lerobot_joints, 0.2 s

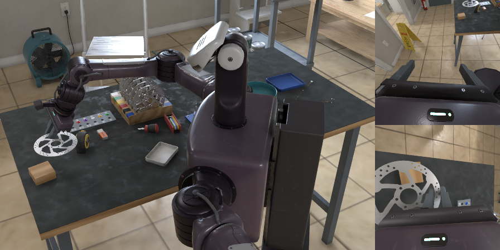R joints 89 41 -84 74 -67 -18 -112, 696 -252 123, 52 0 -86, 65 -65 39, 14. L joints 85 134 -69 113 -58 52 -137, 318 485 278, 66 -50 -55, -70 -68 -22, 110. Torso joints 649. Base. Camera -69 868 1008, 20 -81 -56, -97 -24 -1
{"right_j1.pos": 88.8, "right_j2.pos": 41.5, "right_j3.pos": -84.0, "right_j4.pos": 73.9, "right_j5.pos": -67.3, "right_j6.pos": -18.1, "right_j7.pos": -112.1, "right_grip.pos": 13, "left_j1.pos": 85.0, "left_j2.pos": 134.1, "left_j3.pos": -69.4, "left_j4.pos": 113.4, "left_j5.pos": -58.5, "left_j6.pos": 52.5, "left_j7.pos": -137.0, "left_grip.pos": 100, "t1.pos": 649.1, "forward.pos": 0.0, "left.pos": 0.0, "turn_left.pos": 0.0}

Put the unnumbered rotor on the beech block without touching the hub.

{"right_j1.pos": 87.9, "right_j2.pos": 35.7, "right_j3.pos": -85.2, "right_j4.pos": 66.1, "right_j5.pos": -64.6, "right_j6.pos": -17.7, "right_j7.pos": -114.3, "right_grip.pos": 0, "left_j1.pos": 85.0, "left_j2.pos": 134.0, "left_j3.pos": -69.4, "left_j4.pos": 113.3, "left_j5.pos": -58.4, "left_j6.pos": 52.5, "left_j7.pos": -137.0, "left_grip.pos": 100, "t1.pos": 649.1, "forward.pos": -0.1, "left.pos": 0.0, "turn_left.pos": 0.0}
